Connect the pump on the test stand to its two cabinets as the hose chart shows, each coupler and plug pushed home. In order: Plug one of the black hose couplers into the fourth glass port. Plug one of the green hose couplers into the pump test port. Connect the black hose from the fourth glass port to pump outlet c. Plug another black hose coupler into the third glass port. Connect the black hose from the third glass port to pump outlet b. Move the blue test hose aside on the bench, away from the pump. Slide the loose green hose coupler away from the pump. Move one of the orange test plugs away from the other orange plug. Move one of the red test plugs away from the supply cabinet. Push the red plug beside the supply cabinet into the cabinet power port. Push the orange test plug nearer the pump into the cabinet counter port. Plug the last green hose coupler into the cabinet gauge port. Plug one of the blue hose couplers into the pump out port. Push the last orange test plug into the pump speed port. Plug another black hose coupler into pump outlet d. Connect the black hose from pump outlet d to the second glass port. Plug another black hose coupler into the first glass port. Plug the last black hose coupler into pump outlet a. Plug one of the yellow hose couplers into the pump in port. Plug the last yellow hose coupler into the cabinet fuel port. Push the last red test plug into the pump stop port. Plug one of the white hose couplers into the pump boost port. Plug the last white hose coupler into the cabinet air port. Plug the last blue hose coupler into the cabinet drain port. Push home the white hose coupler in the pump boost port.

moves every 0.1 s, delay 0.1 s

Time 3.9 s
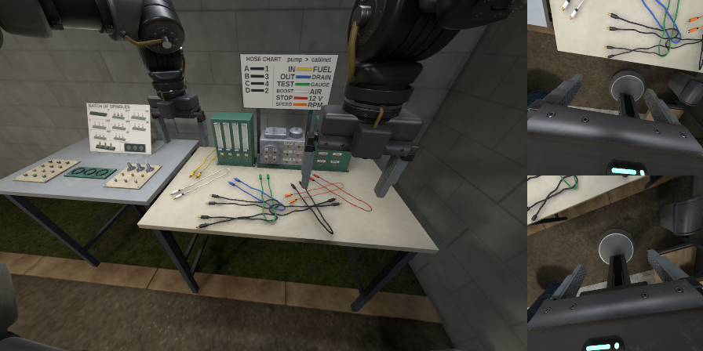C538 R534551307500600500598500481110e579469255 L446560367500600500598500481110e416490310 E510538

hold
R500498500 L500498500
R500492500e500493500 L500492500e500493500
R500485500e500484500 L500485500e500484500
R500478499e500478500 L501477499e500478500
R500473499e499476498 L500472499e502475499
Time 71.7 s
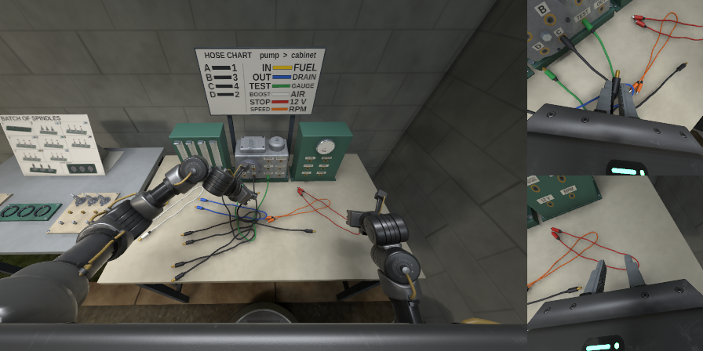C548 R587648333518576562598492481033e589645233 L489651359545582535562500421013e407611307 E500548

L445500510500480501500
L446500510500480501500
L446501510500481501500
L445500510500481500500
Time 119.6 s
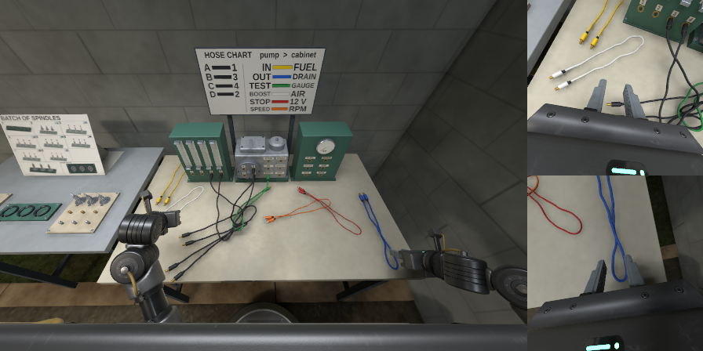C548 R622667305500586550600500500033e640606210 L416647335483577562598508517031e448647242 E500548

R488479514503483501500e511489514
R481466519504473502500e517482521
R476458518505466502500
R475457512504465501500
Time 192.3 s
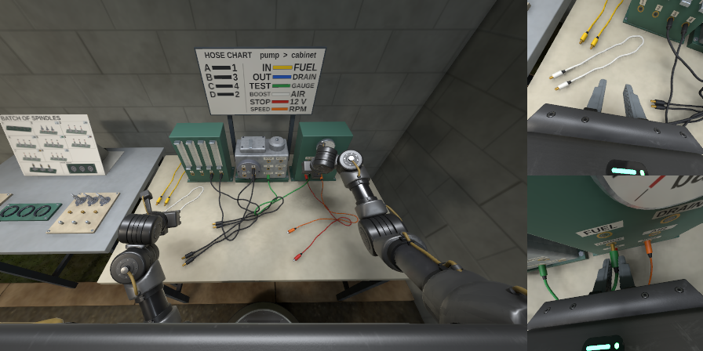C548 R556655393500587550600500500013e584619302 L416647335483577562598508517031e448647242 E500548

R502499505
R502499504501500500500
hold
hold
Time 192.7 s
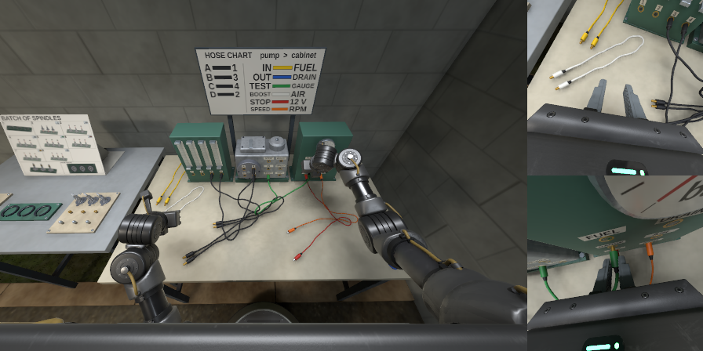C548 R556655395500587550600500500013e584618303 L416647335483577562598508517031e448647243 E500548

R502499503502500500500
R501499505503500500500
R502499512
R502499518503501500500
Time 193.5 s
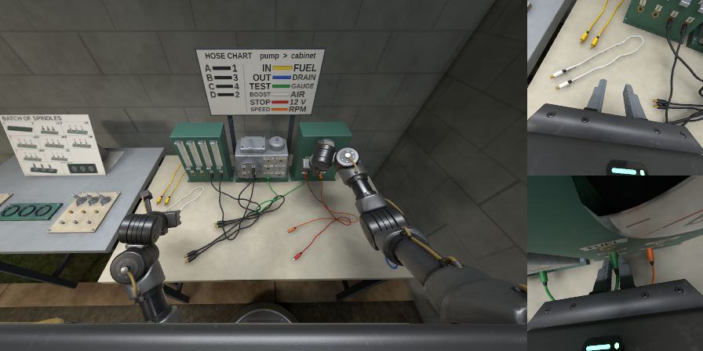C548 R556655399500586551600500501013e585616306 L416647336483576562598508517031e449647244 E500548

R501498502500500500500
R501498499
R501498498
R501499498
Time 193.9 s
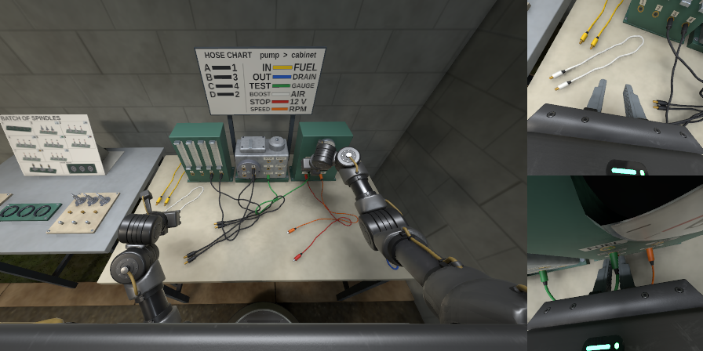C548 R556655397500587550600500501013e584616304 L416647335483577562598508517031e448647242 E500548

R501498498500500500500
hold
hold
hold
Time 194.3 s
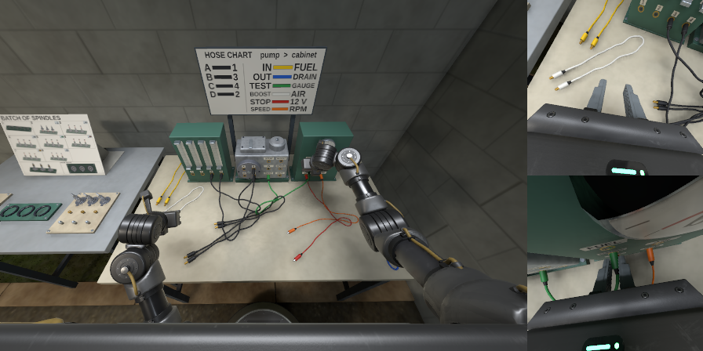C548 R557655397500586550600500500013e584617303 L416647335483577562598508517031e448647242 E500548

R500499499500500500512
R500497499
R500491494
R500483488
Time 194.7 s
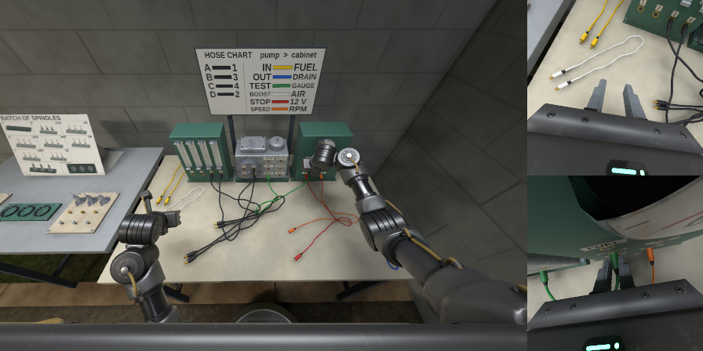C548 R556655397500586550600500500019e584616304 L416647335483577562598508517031e448647242 E500548

R499477481e482507497
R499470478e462507500
R499470480500500500500e440509497
R500477483e432508494
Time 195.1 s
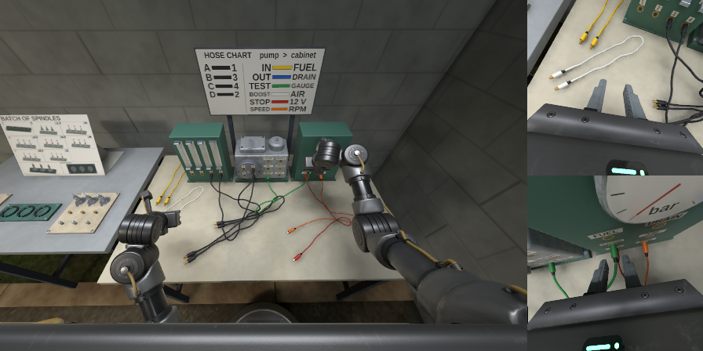C548 R556646391499586551600500501025e577619303 L416647335483577562598508517031e448647242 E500548

R501489488e453504494
R501497493
hold
hold
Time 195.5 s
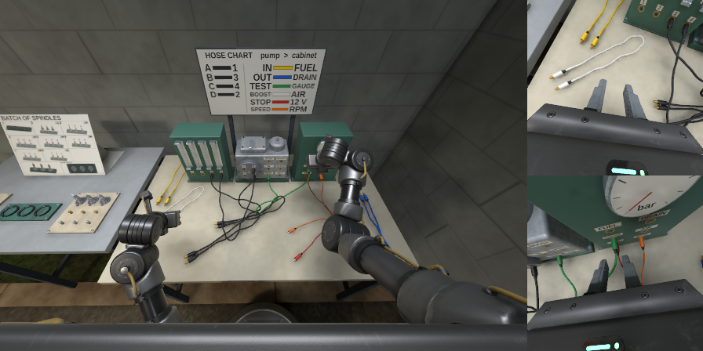C548 R557640386499586551600501501025e558621301 L416648335483577562598508517031e449647242 E500548

hold
R505502499
R512505497e508507493
R524510494501500500500e514514487
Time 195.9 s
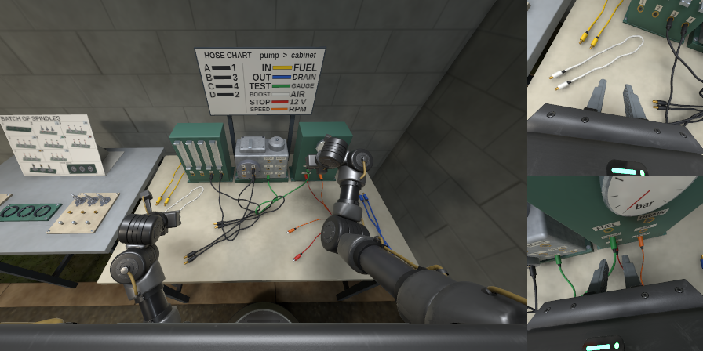C548 R557640386499586551600500501025e558622301 L416647335483577562598508517031e448647242 E500548

R535515492501500500503e519517482
R545519489502500500500e523519478
R550521488502500500504e526519476
R553522487502500500500e529516478
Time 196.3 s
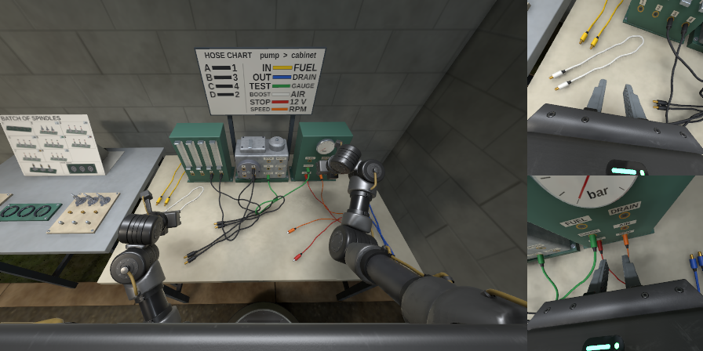C548 R570646383499586552600500501027e565628295 L416647335483577562598508517031e448647242 E500548

R554522487502500500500e534512480
R554522487502500500500e538509480
R554523487502499500500e542508478
R554523487502499500500e542506477
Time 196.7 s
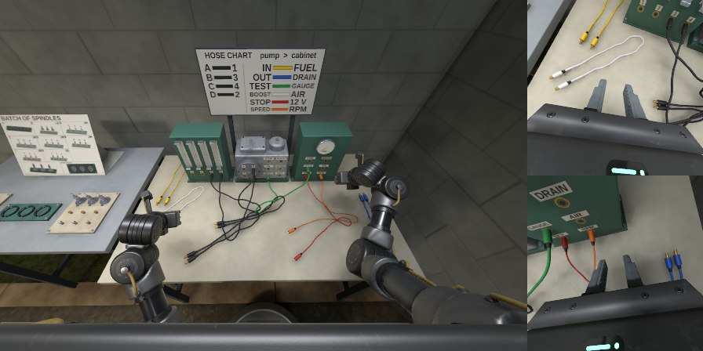C548 R591655377499584554600500501029e577633286 L416648335483577562598508517031e448647242 E500548

R553522488502500500503
R547519489502500500500
R540517490502500500500
R529512492
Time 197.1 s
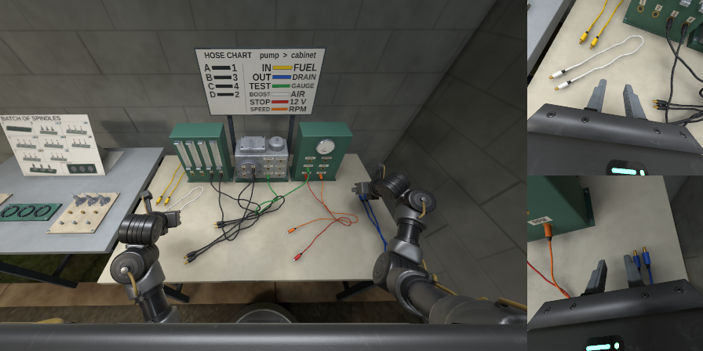C548 R612663373499583556600500502032e593634278 L416647335483577562598508517031e448647242 E500548

R519507495
R509504498
hold
hold
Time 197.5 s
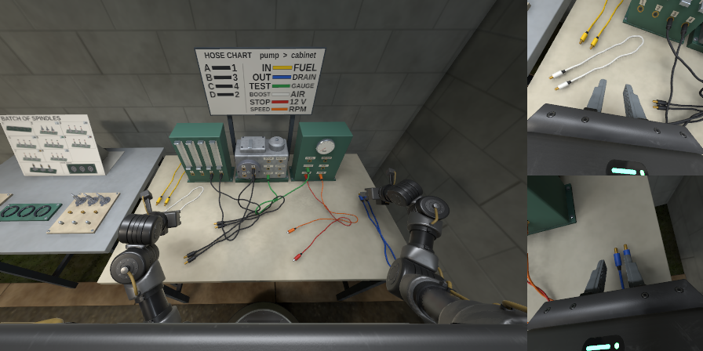C548 R621667370499582557600500502032e599633274 L416647335483577562598508517031e448647242 E500548

hold
hold
R500504501500500500496
R500509502500500500489
R500516503500501500500
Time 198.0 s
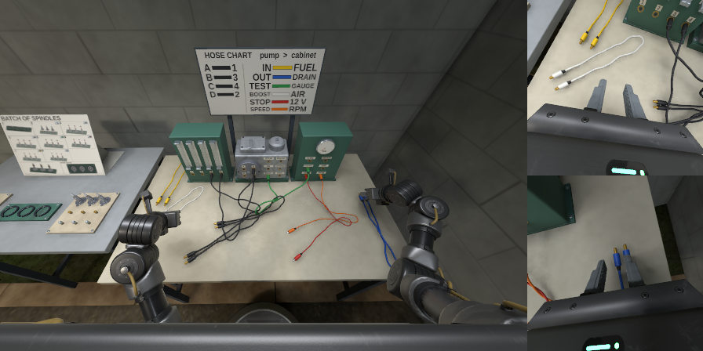C548 R621668370499582557600500502032e599633274 L416647335483577562598508517031e448647242 E500548

R500520504500502500496
R500520503
R500516501
R500511500
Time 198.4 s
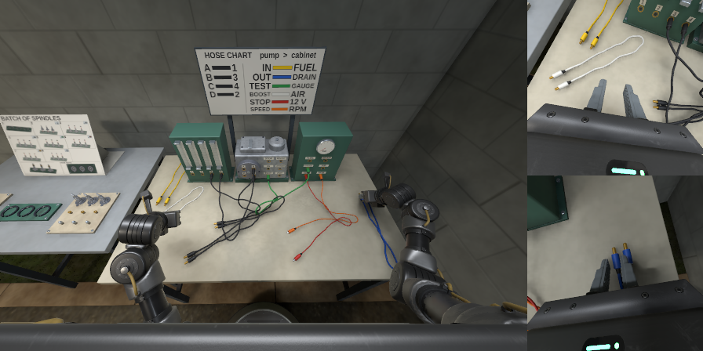C548 R621675372500582557600501500020e600634272 L416647335483577562598508517031e448647242 E500548

R499508500
hold
hold
hold
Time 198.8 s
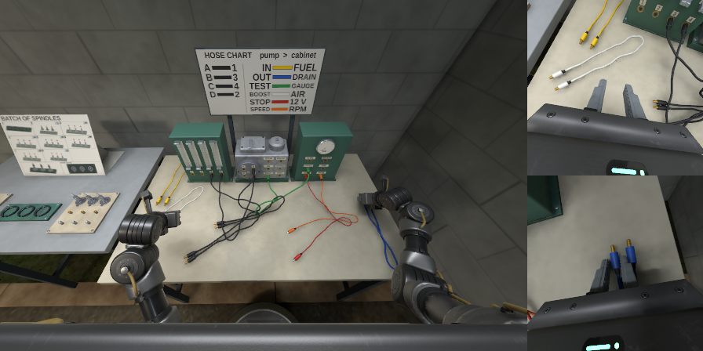C548 R621679372500582557600500500020e600634271 L416647335483577562598508517031e448647242 E500548

R500500500501500500480
hold
hold
hold
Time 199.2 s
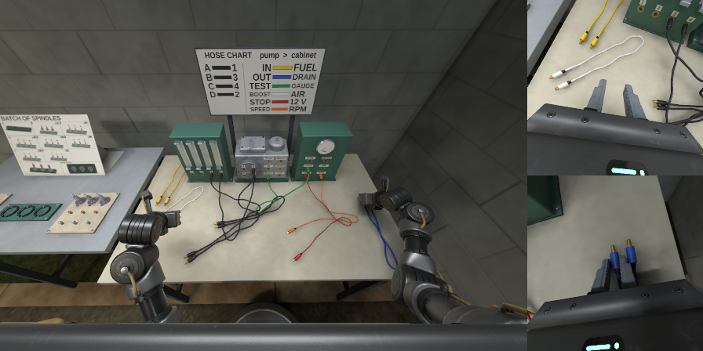C548 R621679372500582558600500500014e600635270 L416647335483577562598508517031e448647242 E500548

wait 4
R500495499
R500489498
R500482497
R500478496
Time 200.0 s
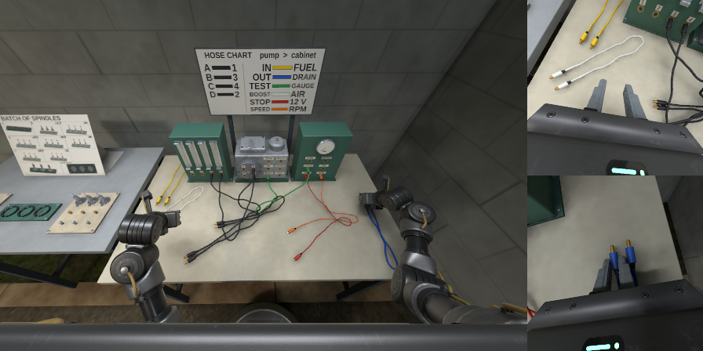C548 R621677372500582558600500500013e600635270 L416647335483577562598508517031e448647242 E500548

R500480496
R499485497
R497487499
R493485501
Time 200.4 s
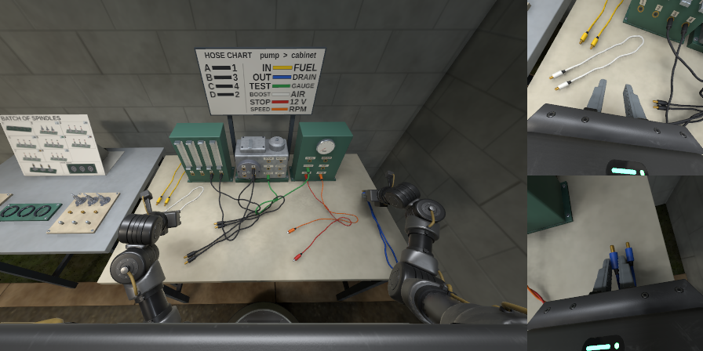C548 R621669370500582558600500500013e599634272 L416647335483577562598508517031e448647242 E500548

R487477502
R482468503
R482465504e470491534
R484467505500500499500e441488547
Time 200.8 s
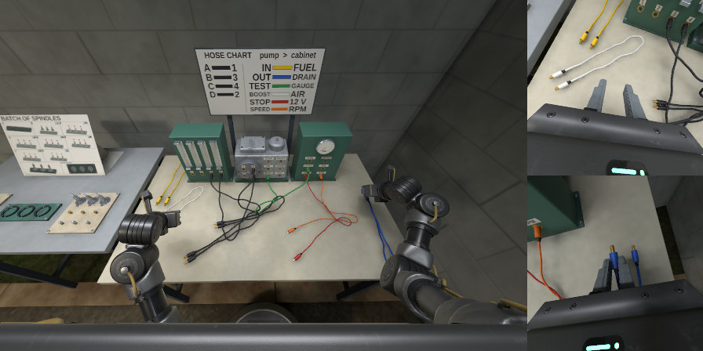C548 R616660371500581558600500500013e595633277 L416647335483577562598508517031e448647242 E500548

R483471504e422482552
R475474502499500500500e423478544
R466473502e436481526
R458476503e452494505
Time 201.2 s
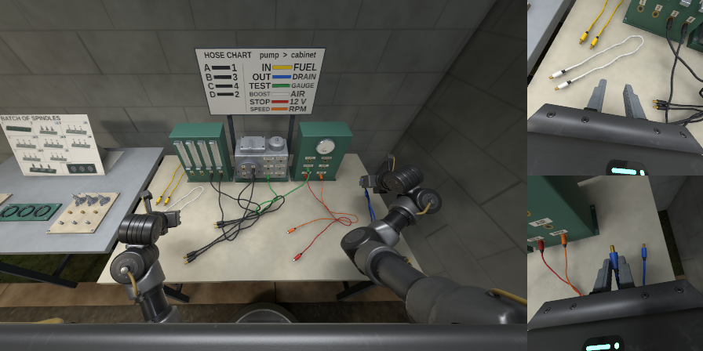C548 R609648372500581559600500500013e569627296 L416647335483577562598508517031e448647242 E500548

R450483504e467508487
R445491506e481515478
R442497507
R441500507
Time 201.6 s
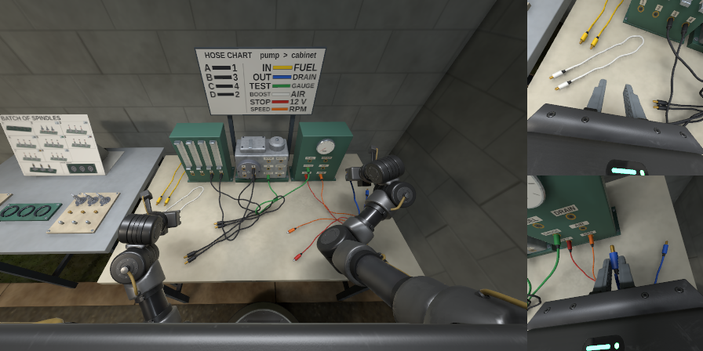C548 R590641374501582558600499499013e555628294 L416647335483577562598508517031e448647242 E500548

R441500507501499501500
R440500507
R440500507
R441501506
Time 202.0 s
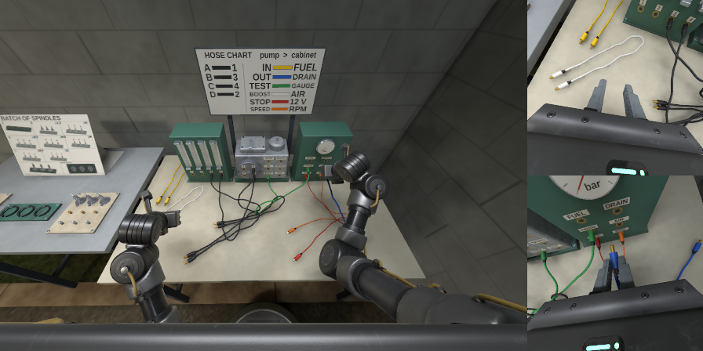C548 R566641377501581558600500500013e557633287 L416647335483577562598508517031e448647242 E500548

R442502507
R444507508
R449515509
R456526509501499501500
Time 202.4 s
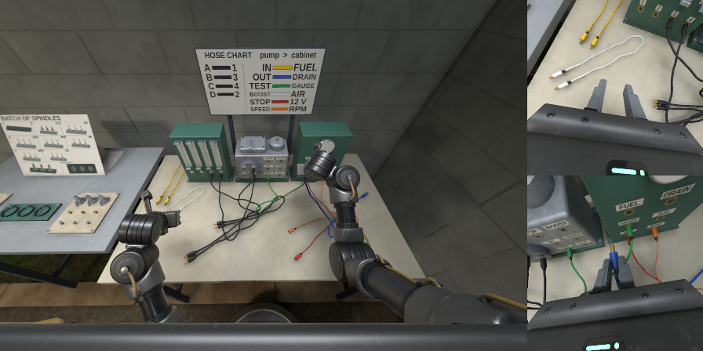C548 R543642380501581558600499500013e564632289 L416647335483577562598508517031e448647242 E500548

R464538510e536480523
R472544510e528479522
R477544510500500501500
R481537508
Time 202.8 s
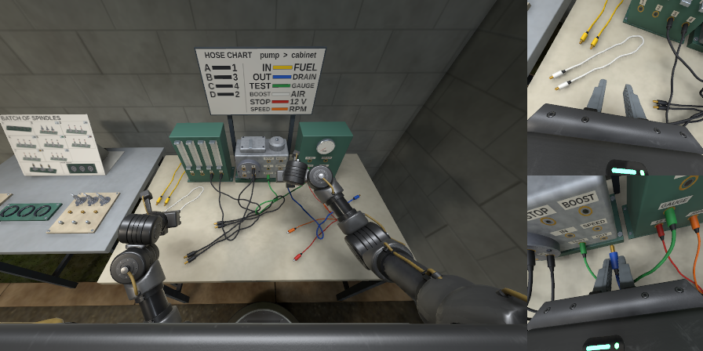C548 R527656383500581559600499500013e576624298 L416647335483577562598508517031e448647242 E500548

R486526506
R492514505
R497506503
R500502502
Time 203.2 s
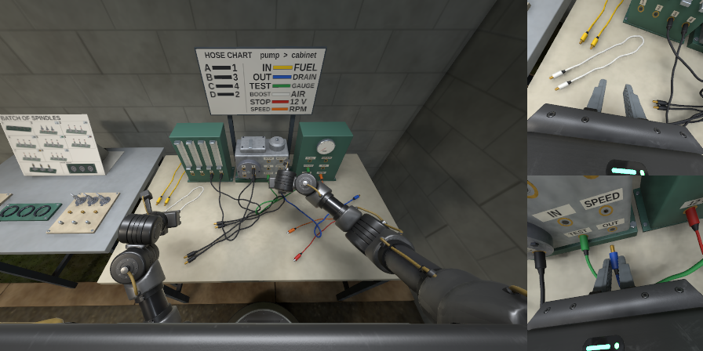C548 R521667386500581559600500500013e576621301 L416647335483577562598508517031e448647242 E500548

hold
hold
R500500500
hold
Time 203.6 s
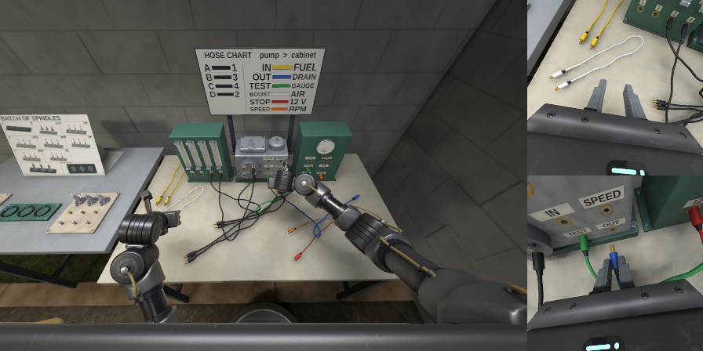C548 R521668386500581559600500500013e576621301 L416647335483577562598508517031e448647242 E500548

hold
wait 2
R501500503
R502500506
R503500511
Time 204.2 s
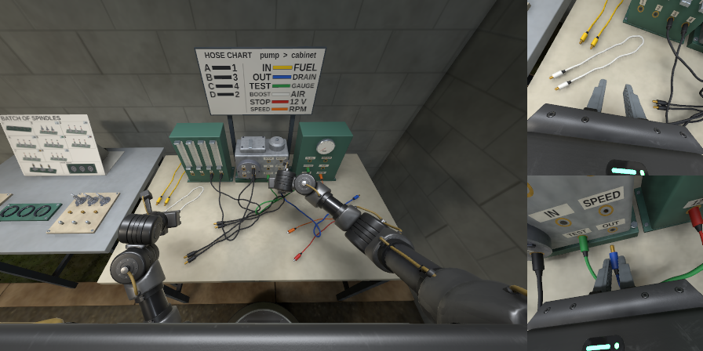C548 R521668387500581559600500500013e576621302 L416647335483577562598508517031e448647242 E500548

R503500513
R503500514
R503500513
R502500511
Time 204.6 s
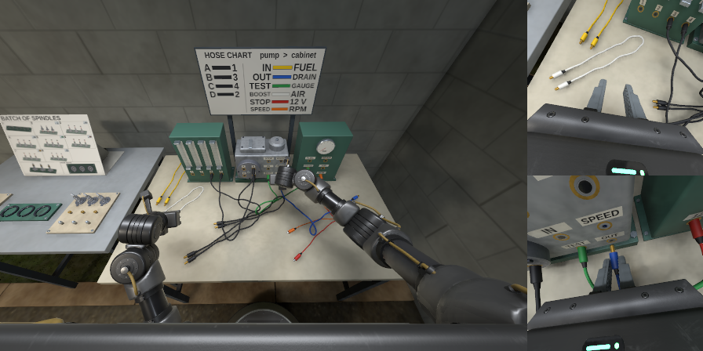C548 R522668392500581559600500500013e575619304 L416647335483577562598508517031e448647242 E500548

R501500509
R500499507
R500500506
hold
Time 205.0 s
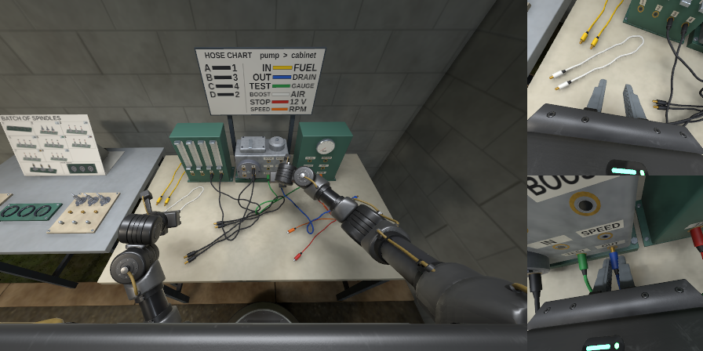C548 R523668395500581559600500500013e573617306 L416647335483577562598508517031e448647243 E500548

R500500505
hold
hold
hold
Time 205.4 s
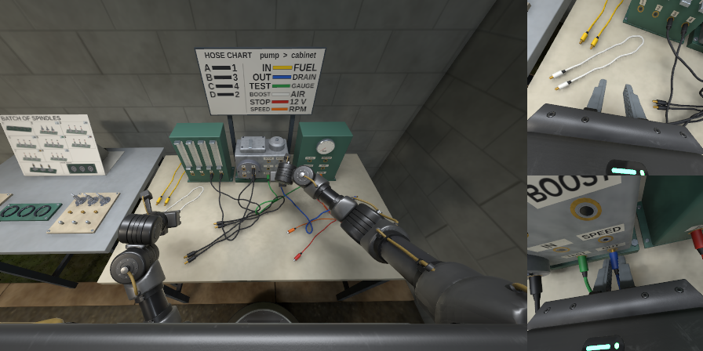C548 R523668396500581559600500500013e572616307 L416647335483577562598508517031e448647242 E500548

R500500504502500500500
R500500508503500500500
R500500513503500500500
R500500518503501500500
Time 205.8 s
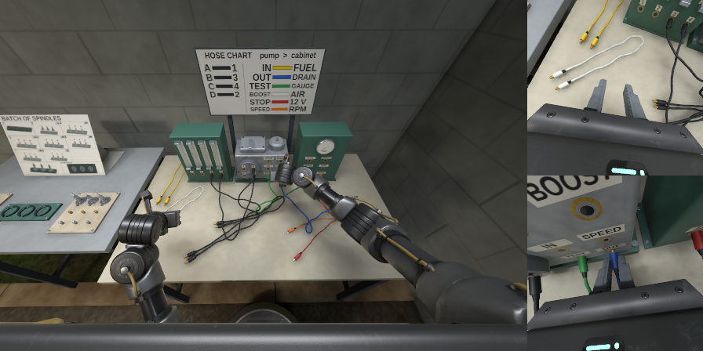C548 R522668397500580560600500501013e573616307 L416647335483577562598508517031e448647243 E500548

R500500518
hold
R501500513503500501500
hold
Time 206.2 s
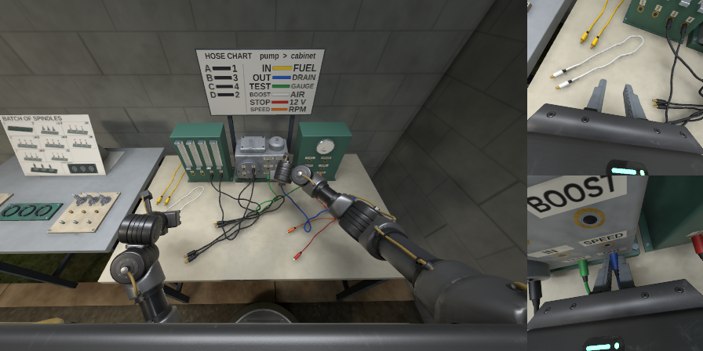C548 R522668399501580560600499500013e571615309 L416647336483576562598508517031e448647244 E500548

hold
R500500507501501501500
R500500502500500501500
R500500499499500500500
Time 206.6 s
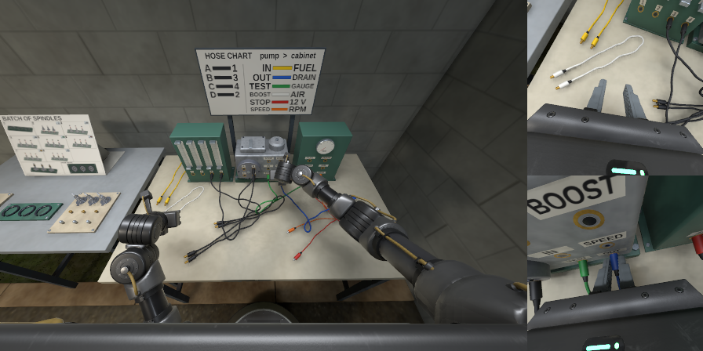C548 R523668399500580560600500500013e571615308 L416647335483577562598508517031e448647243 E500548

R500500498
R500500497
hold
hold
hold
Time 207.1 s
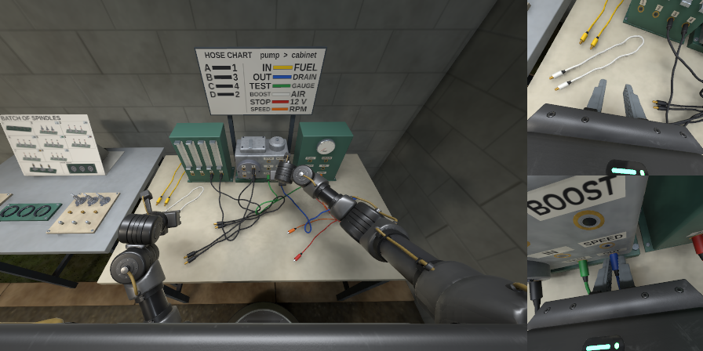C548 R523668397500580560600500500013e572616307 L416647335483577562598508517031e448647242 E500548

R500500499500500500512
R500499499
R500493494e503500500
R500485488e507503497
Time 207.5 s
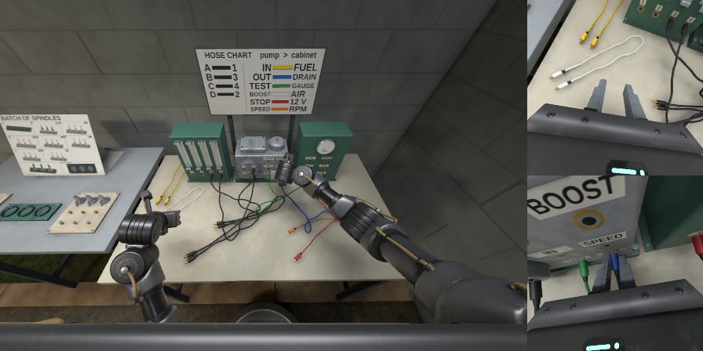C548 R523668398500580560600500500023e572616307 L416647335483577562598508517031e448647242 E500548

R500475481499500500500
R500469476
R501470478
R501478483
